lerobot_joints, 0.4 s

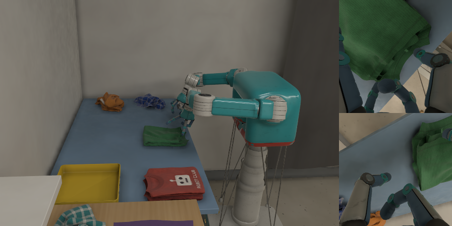R joints 63 50 -49 123 63 -99 51, 449 -177 97, 34 3 -94, 85 42 33, 38, tips 0 -20 123, -17 0 79, 0 31 123, -98 0 106. L joints 95 22 -83 96 -100 82 -4, 423 -15 58, 19 2 -98, -15 -99 -5, 86, tips 0 49 123, 99 0 106, 0 -50 123, 17 0 79. Torso joints 353. Base. Camera 574 1497 786, -4 -92 -38, -100 3 4
{"right_j1.pos": 63.2, "right_j2.pos": 49.8, "right_j3.pos": -49.1, "right_j4.pos": 123.2, "right_j5.pos": 62.6, "right_j6.pos": -99.4, "right_j7.pos": 51.1, "right_grip.pos": 30, "right_thumb_x.pos": 0.0, "right_thumb_y.pos": -19.6, "right_thumb_z.pos": 123.2, "right_index_x.pos": -17.3, "right_index_y.pos": 0.0, "right_index_z.pos": 78.9, "right_middle_x.pos": 0.0, "right_middle_y.pos": 31.4, "right_middle_z.pos": 123.2, "right_ring_x.pos": -98.0, "right_ring_y.pos": 0.0, "right_ring_z.pos": 106.4, "left_j1.pos": 94.9, "left_j2.pos": 22.0, "left_j3.pos": -82.7, "left_j4.pos": 96.4, "left_j5.pos": -99.5, "left_j6.pos": 82.1, "left_j7.pos": -4.5, "left_grip.pos": 68, "left_thumb_x.pos": 0.0, "left_thumb_y.pos": 49.3, "left_thumb_z.pos": 123.0, "left_index_x.pos": 98.5, "left_index_y.pos": 0.0, "left_index_z.pos": 105.9, "left_middle_x.pos": 0.0, "left_middle_y.pos": -49.7, "left_middle_z.pos": 123.3, "left_ring_x.pos": 17.1, "left_ring_y.pos": 0.0, "left_ring_z.pos": 78.9, "t1.pos": 352.9, "forward.pos": 0.0, "left.pos": 0.0, "turn_left.pos": 0.0}

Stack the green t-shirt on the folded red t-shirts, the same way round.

{"right_j1.pos": 65.5, "right_j2.pos": 44.3, "right_j3.pos": -50.8, "right_j4.pos": 117.2, "right_j5.pos": 65.5, "right_j6.pos": -101.4, "right_j7.pos": 51.4, "right_grip.pos": 30, "right_thumb_x.pos": 0.0, "right_thumb_y.pos": -19.3, "right_thumb_z.pos": 122.7, "right_index_x.pos": -17.3, "right_index_y.pos": 0.0, "right_index_z.pos": 79.5, "right_middle_x.pos": 0.0, "right_middle_y.pos": 31.1, "right_middle_z.pos": 123.3, "right_ring_x.pos": -97.8, "right_ring_y.pos": 0.0, "right_ring_z.pos": 106.4, "left_j1.pos": 95.1, "left_j2.pos": 25.7, "left_j3.pos": -82.4, "left_j4.pos": 98.4, "left_j5.pos": -97.0, "left_j6.pos": 82.0, "left_j7.pos": -21.6, "left_grip.pos": 68, "left_thumb_x.pos": 0.0, "left_thumb_y.pos": 49.5, "left_thumb_z.pos": 123.0, "left_index_x.pos": 97.9, "left_index_y.pos": 0.0, "left_index_z.pos": 105.7, "left_middle_x.pos": 0.0, "left_middle_y.pos": -49.7, "left_middle_z.pos": 123.1, "left_ring_x.pos": 17.1, "left_ring_y.pos": 0.0, "left_ring_z.pos": 79.5, "t1.pos": 352.8, "forward.pos": 0.0, "left.pos": 0.0, "turn_left.pos": 0.0}
